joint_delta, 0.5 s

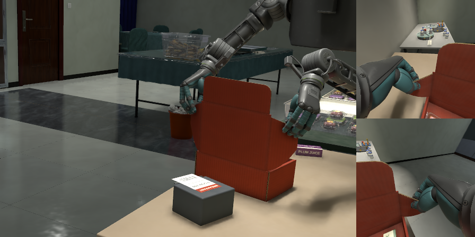R joints 35 31 -43 98 13 -75 90, 634 -169 1018, 24 34 -91, 78 -62 -3, 0, tips 14 38 124, 21 49 125, 5 52 124, -13 54 121. L joints 24 13 -25 98 -3 -80 75, 627 148 1018, 24 -34 -91, -76 -65 4, 0, tips 15 -39 124, 21 -50 124, 5 -52 124, -13 -54 122. Torso joints 489. Base. Camera 1759 680 1312, -76 -61 -23, -64 77 6

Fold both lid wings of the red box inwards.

R501442514491463373621500t507537480i498480489m500491495r501493498 L537497447486487393681500t506464481i498517491m500509495r502506497 B500500500
